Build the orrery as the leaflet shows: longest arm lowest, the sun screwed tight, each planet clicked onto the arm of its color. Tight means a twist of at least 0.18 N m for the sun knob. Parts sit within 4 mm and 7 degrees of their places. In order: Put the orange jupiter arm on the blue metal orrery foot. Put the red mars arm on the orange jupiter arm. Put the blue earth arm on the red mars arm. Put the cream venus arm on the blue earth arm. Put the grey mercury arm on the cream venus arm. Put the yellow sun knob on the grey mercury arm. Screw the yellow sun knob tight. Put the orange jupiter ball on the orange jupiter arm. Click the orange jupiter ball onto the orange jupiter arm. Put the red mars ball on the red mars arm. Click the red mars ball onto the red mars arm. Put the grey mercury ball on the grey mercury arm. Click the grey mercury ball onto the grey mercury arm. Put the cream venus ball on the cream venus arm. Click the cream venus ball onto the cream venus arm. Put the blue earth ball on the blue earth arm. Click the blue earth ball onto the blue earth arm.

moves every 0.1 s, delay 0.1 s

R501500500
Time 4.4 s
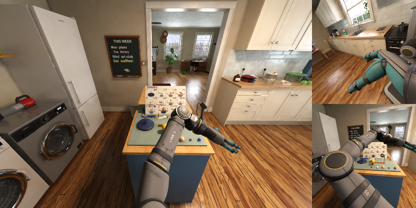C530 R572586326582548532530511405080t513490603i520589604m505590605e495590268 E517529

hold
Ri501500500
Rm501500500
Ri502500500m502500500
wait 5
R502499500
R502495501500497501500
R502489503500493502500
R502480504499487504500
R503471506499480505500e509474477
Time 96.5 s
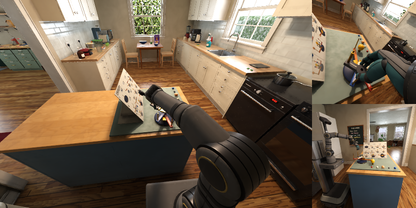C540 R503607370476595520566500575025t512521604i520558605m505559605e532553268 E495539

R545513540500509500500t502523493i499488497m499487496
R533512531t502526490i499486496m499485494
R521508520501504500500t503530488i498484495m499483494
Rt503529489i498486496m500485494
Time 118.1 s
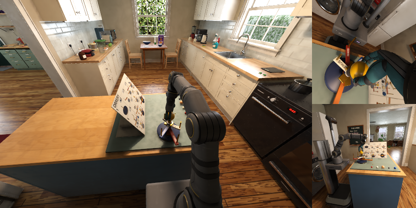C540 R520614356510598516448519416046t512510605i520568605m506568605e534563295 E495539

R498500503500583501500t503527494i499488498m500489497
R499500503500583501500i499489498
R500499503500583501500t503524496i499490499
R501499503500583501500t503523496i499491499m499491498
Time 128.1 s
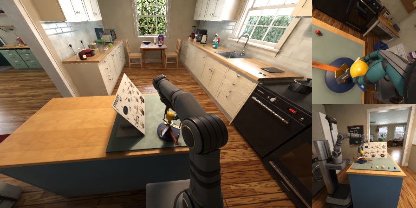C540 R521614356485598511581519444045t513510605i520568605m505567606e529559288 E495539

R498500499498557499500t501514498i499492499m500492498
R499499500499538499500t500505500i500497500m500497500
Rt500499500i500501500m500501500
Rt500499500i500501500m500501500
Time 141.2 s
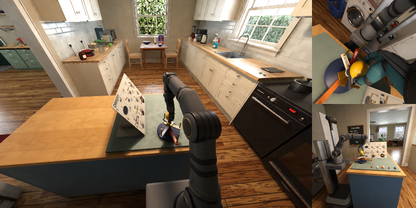C540 R520614356500598517498517402044t513510605i520568605m505567605e532565298 E495539

R499500500500545500500t501516498i499493499m500493499
R498500501500561500500t501513499i499494500m500494499
R498500502500573500500t501511499i499495500m500495499
R498500502500579500500t502513499i499494500
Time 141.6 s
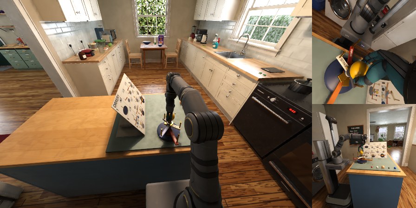C540 R520614356507598517465518408045t512509605i520568605m505568605e533564296 E495539

R499500503500582501500t502519497i499491498m500492498
R499500503500583501500t503524496i499489498m500489498
R500500503500584501500t503525495
R500499503500584501500
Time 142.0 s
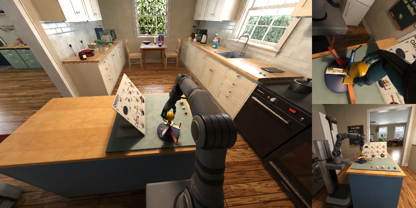C540 R519615357518598505406519472045t512509605i520567605m505567605e536558285 E495539

R501499503500583501500t503524496
R502499503501583501500t504522496m499490498
R502500502501583501500
R503500502501583501500t504520497i499491499m500491498
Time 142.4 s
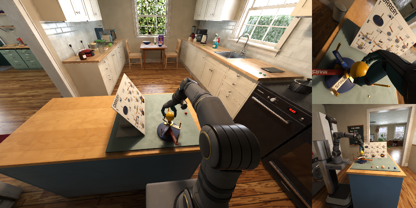C540 R520615357517598491412519544045t512510605i520567605m505567605e536554275 E495539

R503500501502582501500t504518497i499491499m500492498
R503500501502582500500i499491499
R503500500502582500500t503516498
R502499500502582499500t503517498
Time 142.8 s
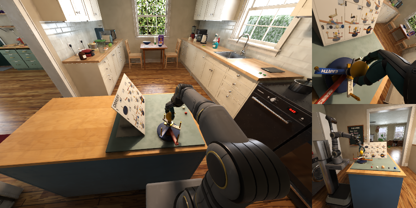C540 R520615357503598481485519597045t513511604i520568605m505568605e535553264 E495539

R502499500502583499500t503519497i499489499m500490498
R502499499502583498500t503520497i499488499m500489498
R502499499502583498500
R502499498501583498500
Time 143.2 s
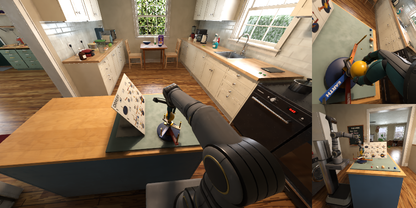C540 R520615357489598484554519582045t513511604i520568605m505568605e534553267 E495539

R501499498501583498500
R500500498500583498500
R500500498500583498500
R499500497499583498500
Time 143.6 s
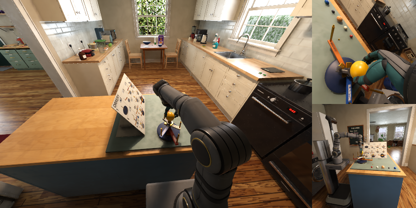C540 R521615357481598498597519514045t513510605i520568605m505568605e531555278 E495539

R499499498499583499500
R498499498499581499500
R498499499499571499500
R499499499499558499500
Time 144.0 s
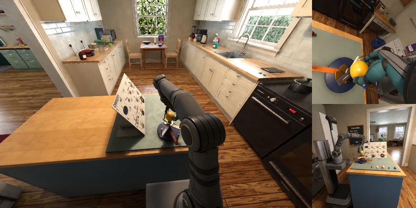C540 R521615356487598514568519429045t513510605i520568605m505568605e528562293 E495539

R499499500499538499500
R500499500
R501499500499509500500
hold
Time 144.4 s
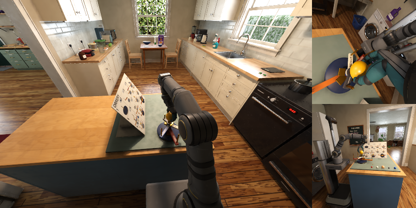C540 R520615356494598517534518408045t513510605i520568605m505568605e528564296 E495539

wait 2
Rt502515498i499492499m500492498
Rt501505500i500497500m500497500
Rt500499500i500501500m500501500
R501500500500499500500t500499500i500501500m500501500
R501500500500490500500t500499500i500502500m500502500
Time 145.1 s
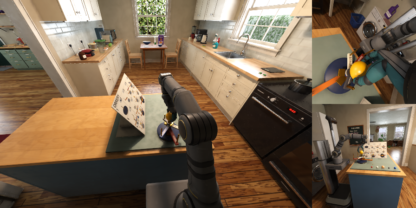C540 R520614356494598517533517407048t513508605i520569606m505569606e528564296 E495539

R501500501500479500500t501498500i500502500m500502500
R502500501500463500500t501495500i500505500m500505500
R502500501500449500500t500496500
R502499502500439500500
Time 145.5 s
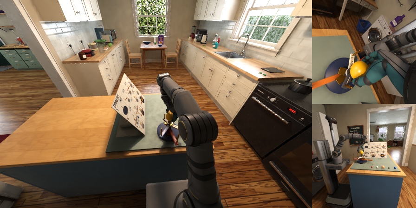C540 R520615356491598515552518416055t513505605i520573606m505572606e528563295 E495539

R502499502500434500500
R502499503500433499500
R502499503500432499500m501500500
R501499503500432499500
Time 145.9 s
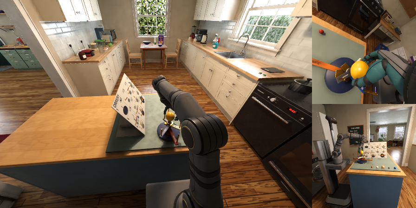C540 R521615357483598506592518466058t513504605i520575606m505574606e528559287 E495539

R500499503500433499500t500503500i500498500m500498500
R500499502500441499500t500504500
R500500502500453500500t500513500i500494500m500494499
R500499501500469500500t500503500i500497500m500496500
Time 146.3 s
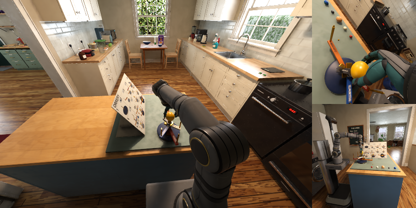C540 R521615357484598495594517530054t513506605i520573606m505573606e531555277 E495539

Rt500504500i500496500m500495500
Rt500504500m500498500
R501500501t501519497i499491499m500491498
Rt502531492i499485498m500485496
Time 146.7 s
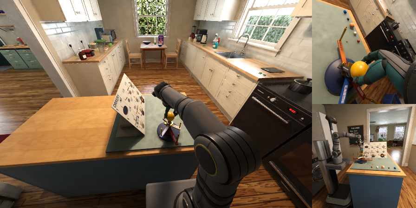C540 R521614357485598491586517548047t513510605i520570606m505570606e532554273 E495539

Rt502535489i499483497m500483495
Ri498482497m500482495
Rt502530491i498484497m500483496
R501500501500502500500t501524494i498487498m500487497
R501500500500509500500t500519496i499490499m500490498
R501500499500520500500t500514498i499493500m500493499
R501500499500537500500t500511499i499495500m500494499
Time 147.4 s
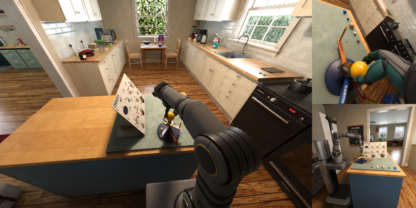C540 R521614357485599492587517547044t513511604i520568605m505568605e532554273 E495539

R501500498500551500500t501509500i499496500m500495500
R501500497500561500500
R500500497500566500500t502515498i499494499m500493499
R500500497500568500500t504521496i499490499m500489498
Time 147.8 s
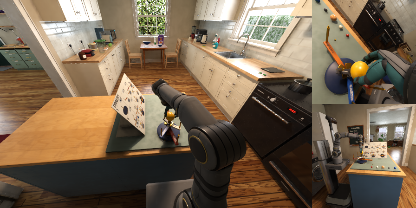C540 R521614357482598501598518498046t510510605i521569605m505569606e529557282 E495539

R499501498499568500500t506524495i498489499m500488497
R499501498499568500500t508523496
R499501498499567500500t509520497m500490498
R499501499500559500500t510519497i498490499
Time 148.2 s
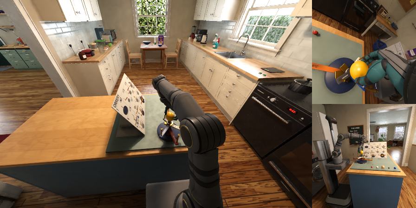C540 R521614356486598511580518443044t508512604i521568605m506568605e528560290 E495539

R500501500500548500500t511516498i498492499m499493499
R502501502500532501500t512513498i498494499m499496499
Rt511510499i498495500m499498500
R503502502500509501500t510508499i499496500m500499500
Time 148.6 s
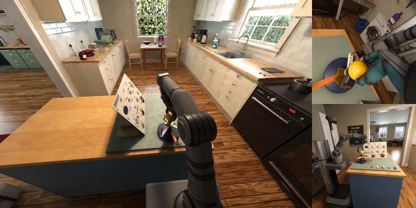C540 R520614356494599516540517410041t508512604i520567605m505565605e528563295 E495539

Ri499496500m501500500
Rt507514498i499494499m500497499
Rt507519497i499492499m500495499
Rt505515498i499494499m500496499
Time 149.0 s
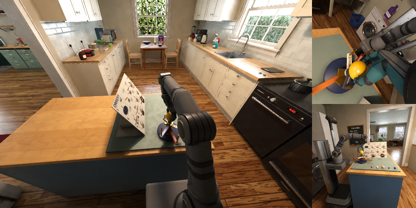C540 R520614356494599516533517407044t512510604i520568605m505566604e528564296 E495539

Rt502505500i500498500m500499500
Rt500499500i500501500m500501500
Rt500498500i500502500m500502500
R502502501500498500500t501498500i500502500m500503500
R502501501500489500500t501498500i500503500m500503500
R502500501500476500500t501495500i500505500m500506500
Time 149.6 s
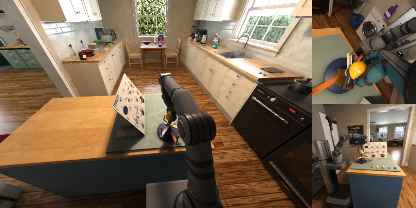C540 R520615356494599516533517407049t511507604i520570605m505569604e528564296 E495539

R502499502500458500500t501495500m501506501
R503499502500443500500t501497500
R503499502500432500500
R503499503500426500500t501501500
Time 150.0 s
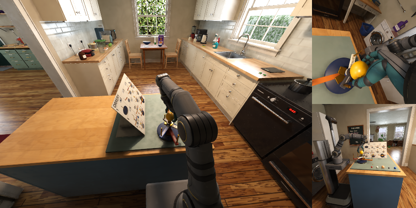C540 R520615356489598514560517422058t512503604i520574605m505574605e527562293 E495539

R502499503500424500500
R501499503500425500500t500503500i500498500m500497500
R500499502500434499500t500506501i500497501m500498500
R500499502500447499500t500503500i500497500
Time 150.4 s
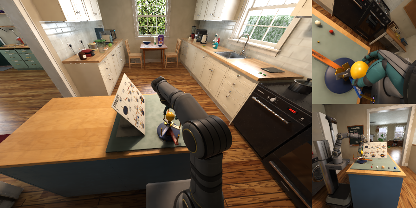C540 R521615357482598503597518485057t513504604i520574605m506575605e529557283 E495539

R500500501500465499500t500505500i500495500m500495500
R501500501500481500500
Rt500504500i500495500m500495500
Rt500505500i500497500m500498500
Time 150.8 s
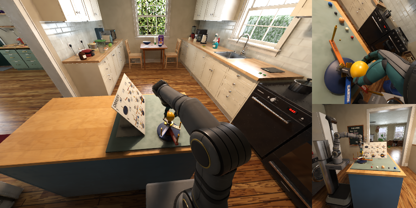C540 R521615357484599494594517530048t513509604i520570605m506570605e531555276 E495539

Rt501519497i499491499m500492498
Rt502532492i499485498m499486496
Rt502535490i499483497m499483495
Ri499482497
Rt501530492i499483498m500485497
Rt501526494i499486498m501488498
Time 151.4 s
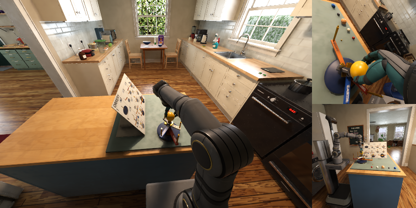C540 R521614357484599494593517532043t514512604i521568605m504567605e531554275 E495539

R500501501500506500500t500518497i499490499m501492499
R500501500500516500500t499514498i499493499m501495499
R500501500500532501500t499510499i499495500m500496500
R500501498500549501500t500508499i499496500m500497500
R500501497500563501500t503509500
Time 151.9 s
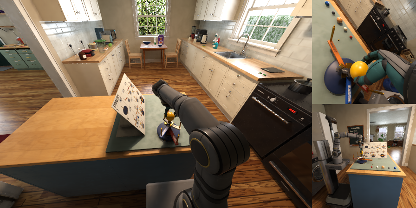C540 R521614357483599498597517516045t510511604i521568605m506569605e530556279 E495539

R500501497500572500500t505513499i498493499m500493499
R499501498499576500500t507519497i498489499m500490498
R498501498499577500500t507523495i498488498m499489497
R498501499499572500500t508523496m499490498
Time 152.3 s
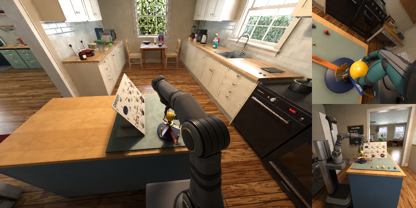C540 R521614357484598508589518457044t509511604i521568605m506568605e528559287 E495539

R499502500499561500500t509520497
R500502501499545500500t512516497i498491499m500494499
R502502502499528500500t515512499i498493500m500498500
Rt513507500i498495500m500500501
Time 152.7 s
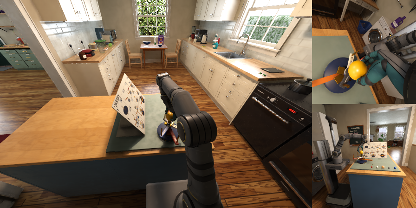C540 R520614356492598516545518412038t504514604i521567605m505564604e527563295 E495539

Rt512504501i498496500m500502501
Rt509504500i499497500m500502500
Rt507504500
Rt507509499i500496500m500499500
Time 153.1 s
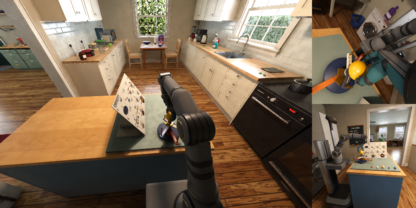C540 R520614356494599516534517407044t510511604i519568605m505567605e527564296 E495539

Rt503505500i500498500m500499500
Rt499500500i500499500
Rt499499500i500501500m500501500
Rt499499500i500502500m500502500
Rt500498500i500503500m500503500
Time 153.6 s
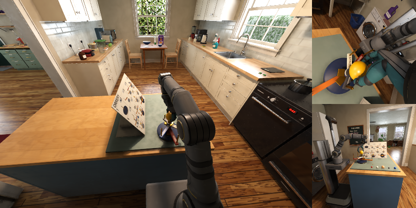C540 R520614356494599516533517407047t510508604i520569605m505568605e527564296 E495539

Rt500498500i500503500m500503500
R501499500500495500500t501493500i500506500m500508500
R501496500500485500500t502494500m500506500
R502492501501469500500t502496500
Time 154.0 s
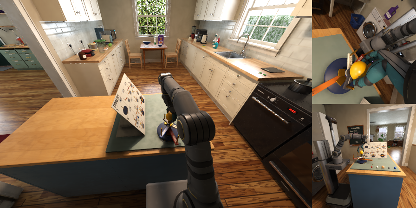C540 R520614356494599516534517408057t511504604i520574605m505574605e527564296 E495539

R502488502501452501500m501501500
R502486502500439500500t501500500
R502484502500431500500
R502483502500428499500
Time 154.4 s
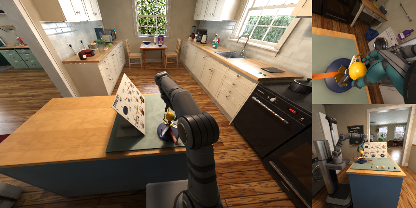C540 R521611356487598512572518433061t512502604i520576605m506576605e527562292 E495539

R502482503500426499500
R501482503500426499500
R501482503500426499500
R500484503500432499500
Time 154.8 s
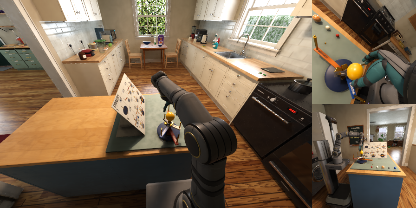C540 R521606357482598500598518500061t513502604i520576605m506576605e529557282 E495539

R500486502500442499500
R500490502500457499500
R501494501500474500500
R501497501
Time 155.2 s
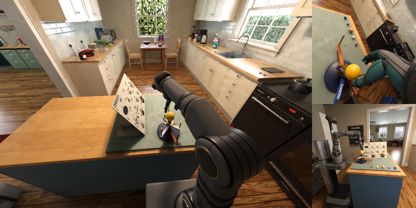C540 R521602357486599490580517557061t513502604i520576605m506576605e533553271 E495539

hold
hold
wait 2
R504502508501500500500t500505500i500495500m500495500
R508505516503500501500
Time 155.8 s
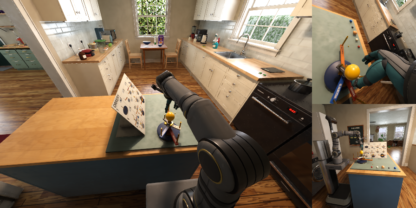C540 R521602357486598489578517560061t513502604i520576605m506576605e533553270 E495539

R515510530505499501500t500505500i500495500m500495500
R520515542507499502500t500501500i500499500m500499500
R525519553509499502500t500510500i500496500m500496500
R528521559511499503500t500502500i500498500m500498500
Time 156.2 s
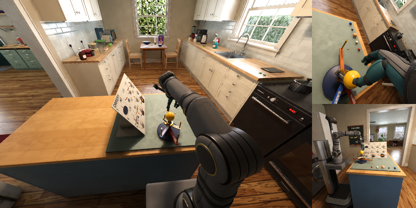C540 R524604364485599493577516561051t513507604i520571605m506571605e533554273 E495539

R530522562511499503500t500508500i500496500m500496500
R531522563512499503500t500498500i501500500m499500500
R532523563512498502500m500501500e508517540
R532524562513498503500i500501500
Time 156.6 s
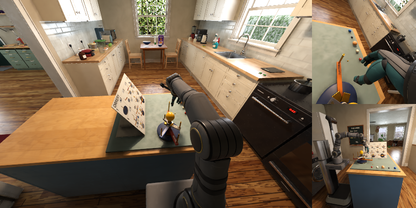C540 R532610382483598502576512564042t513513605i520568605m505568605e533557284 E495539

R534526561514498503500
R536527559515498503500
R539529556516498504500
R541531553516498504500
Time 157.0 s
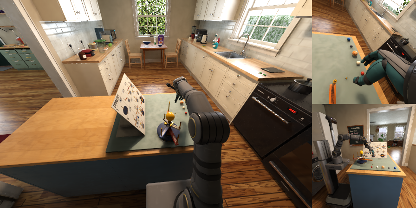C540 R541618400480597514575506566046t513510605i520569605m506569605e536563296 E495539

R543533550517498504500
R544535548518498504500
R539536543517499504500
R533536538515499503500
